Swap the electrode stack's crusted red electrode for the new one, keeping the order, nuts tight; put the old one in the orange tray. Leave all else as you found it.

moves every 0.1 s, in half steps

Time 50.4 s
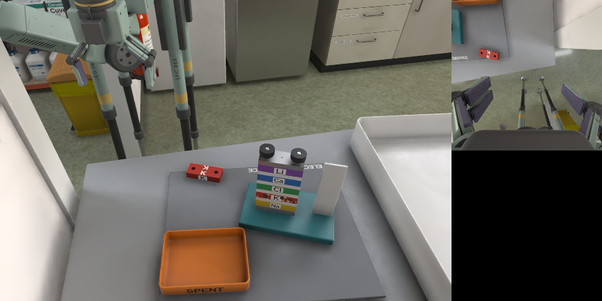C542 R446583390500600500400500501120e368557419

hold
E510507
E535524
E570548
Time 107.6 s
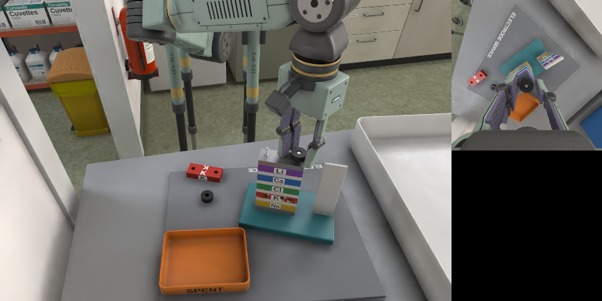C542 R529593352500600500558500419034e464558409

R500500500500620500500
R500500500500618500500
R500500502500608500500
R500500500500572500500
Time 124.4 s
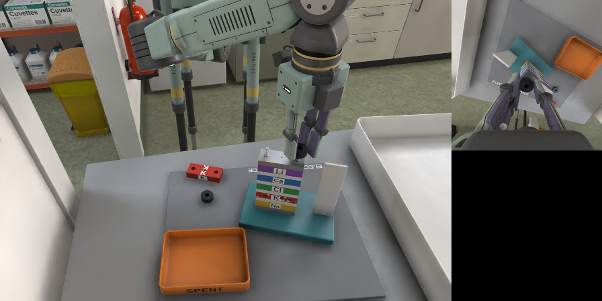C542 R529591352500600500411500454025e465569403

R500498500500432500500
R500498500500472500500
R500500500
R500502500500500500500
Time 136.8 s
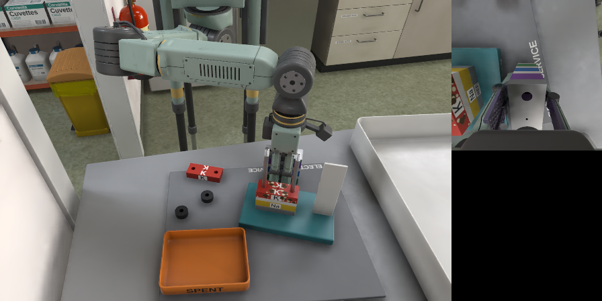C542 R528633378500600500524500597045e444575409

hold
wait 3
R500484500
R500464500
R500434500
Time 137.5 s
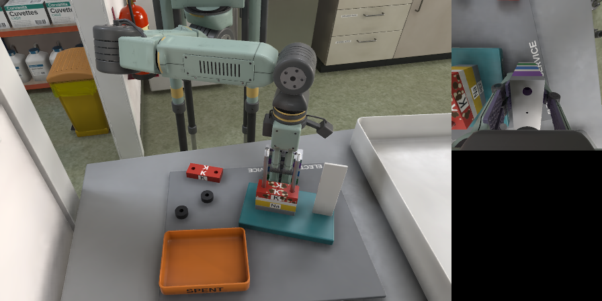C542 R528630378500600500524500597045e444574410

R500412502
R500398502
R500392500
R500390500
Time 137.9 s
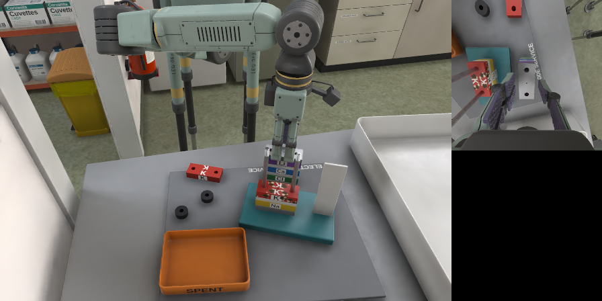C542 R528613378500600500524500597045e446565413

R500390498
R499408490
R495426477
R490452454
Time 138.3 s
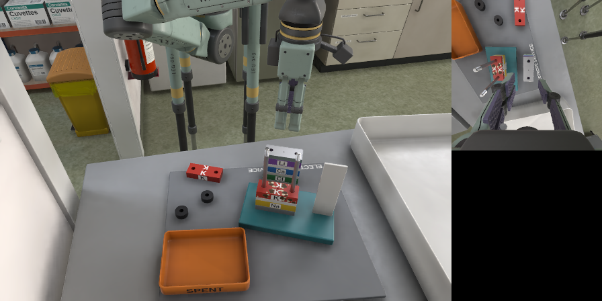C542 R528592376500600500524500597045e451557415

R484476434
R480494419
R478506415
R483524429
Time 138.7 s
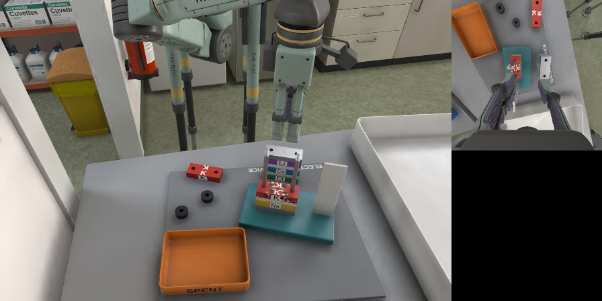C542 R524587361500600500524499597045e457558411

R488542450
R493566473
R497580490
R500590498
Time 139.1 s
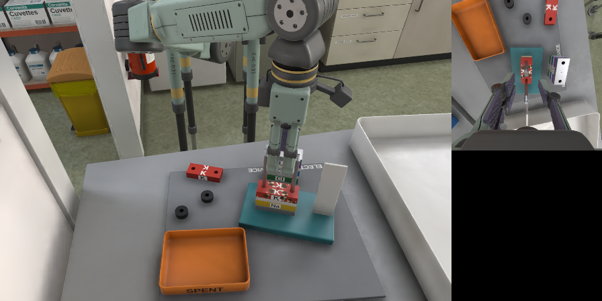C542 R522599354500600500524500597045e455564408

R502590500
R500574500
R498556500
R500534500
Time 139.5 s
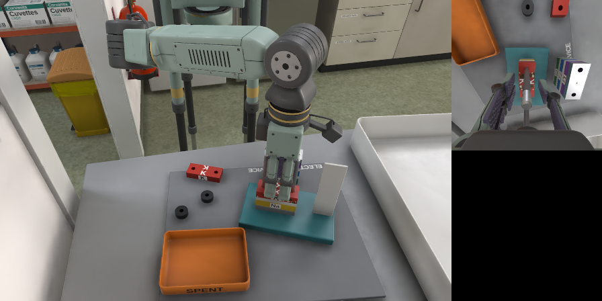C542 R522614354500600500524500597045e451571407

R500522500
R500510500
hold
hold
R500500500500500500476
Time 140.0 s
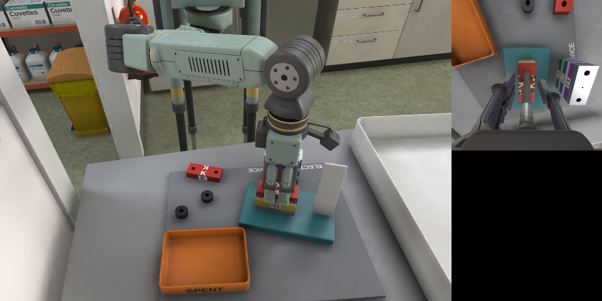C542 R522617354500600500524500597045e451573407

hold
hold
hold
hold
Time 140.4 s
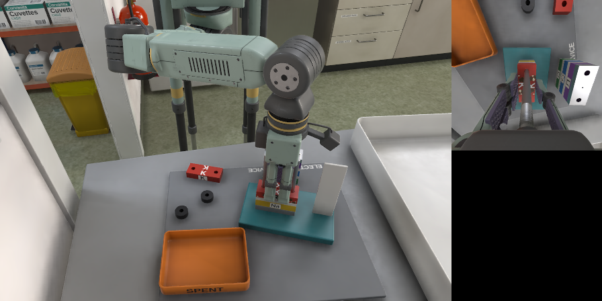C542 R522617354500600500524500597032e451573407

hold
hold
hold
hold
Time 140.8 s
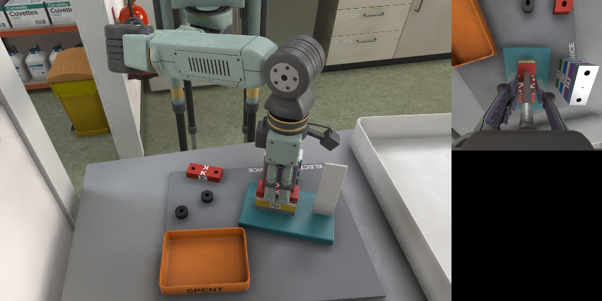C542 R522617354500600500524500597031e451573407

hold
R500488500
R500472500
R500450502
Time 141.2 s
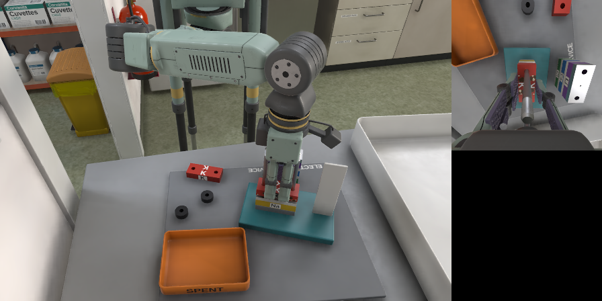C542 R522615354500600500524500597031e451572407

R500432502
R500424500
R500416500
R500416502
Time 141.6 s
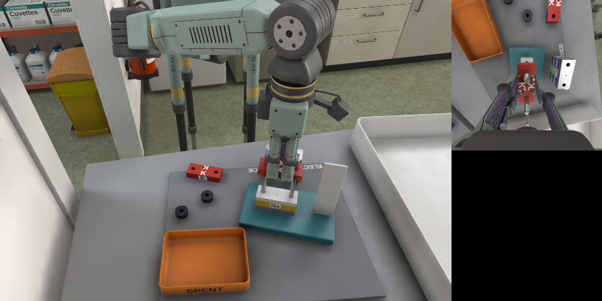C542 R522600354500600500524500597031e455566408

R500418502
R500424500
R498434500
R493450495
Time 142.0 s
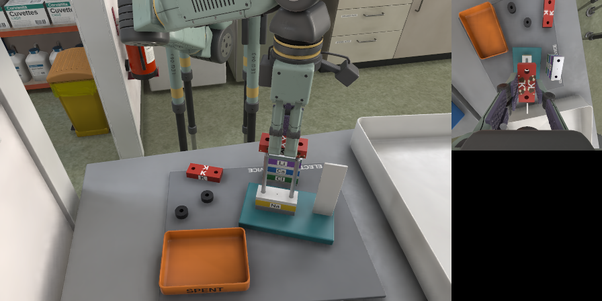C542 R522588354500600500524500597031e459560410

R482468486
R462498467500494500500
R442512448500488500500
R425522436500486500500
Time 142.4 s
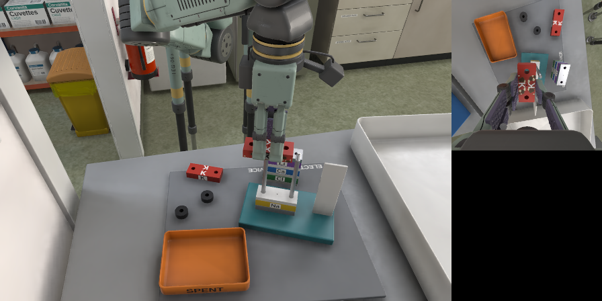C542 R513585346501600500519500598031e460560409

R422532434500486500500
R425554438500486502500
R435574443500486502500
R444586451498486502500
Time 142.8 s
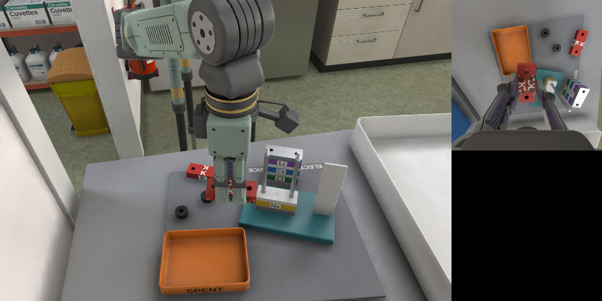C542 R499597334500600501509499600031e457566407

R449592455498486500500
R460592467498486500500
R471592474500486500500
R484574486500488500500
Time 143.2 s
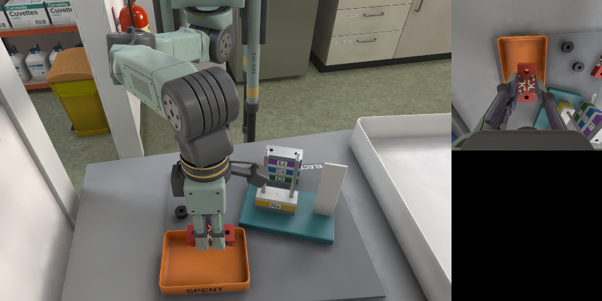C542 R491616327500600500499500600031e451576405

R493550495500492500500
R498524500
R500508500500498500500
hold
